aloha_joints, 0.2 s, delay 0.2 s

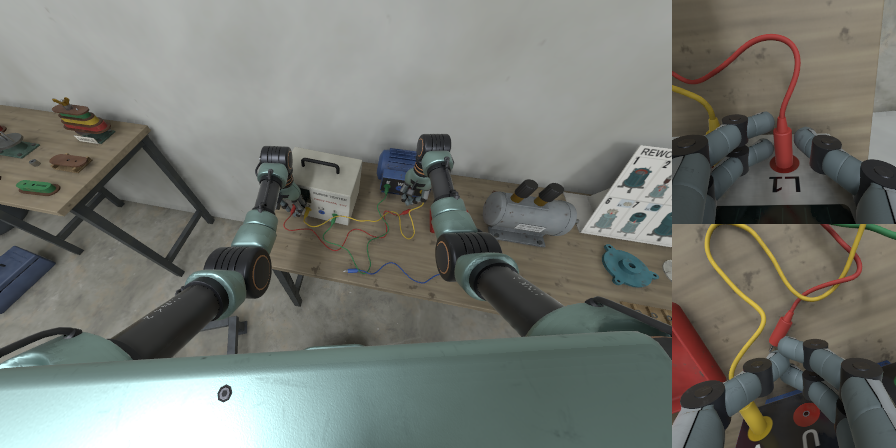R joints 40 6 56 4 -96 -59, 622 -295 70, 1 -1 -100, 56 83 0, 0, tips 0 -5 144, 12 4 146, -12 3 146. L joints 39 -12 55 -9 -93 -107, 613 124 57, 2 -1 -100, 40 92 -1, 14, tips 0 16 145, 12 -15 146, -12 -15 146. Torso joints 734. Base. Camera 124 -4 721, 54 -3 -84, -5 -100 0
[0.684, -0.210, 0.953, -0.152, -1.625, -1.861, 0.11, 0.000, 0.016, 0.145, 0.012, -0.015, 0.146, -0.012, -0.015, 0.146, 0.703, 0.103, 0.983, 0.065, -1.672, -1.031, 0.00, 0.000, -0.005, 0.144, 0.012, 0.004, 0.146, -0.012, 0.003, 0.146, 0.734, 0.000, 0.000, 0.000]

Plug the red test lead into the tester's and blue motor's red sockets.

[0.691, -0.209, 0.942, -0.151, -1.623, -1.860, 0.17, 0.000, 0.020, 0.145, 0.012, -0.018, 0.147, -0.012, -0.018, 0.147, 0.713, 0.104, 0.904, 0.090, -1.627, -0.615, 0.00, 0.000, -0.006, 0.144, 0.012, 0.005, 0.146, -0.012, 0.004, 0.146, 0.734, 0.000, 0.000, 0.000]
